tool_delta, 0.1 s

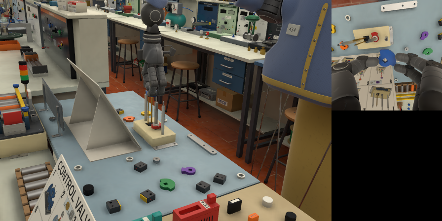R -38 358 1072, 0 100 0, 33 0 -94, 37, tips 0 -30 159, 15 29 160, -15 29 160. Base. Camera 567, 1 37 93, 100 -3 0

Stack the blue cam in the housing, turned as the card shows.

R514473495501500533485t500507497i500494497m500494497 B500500500
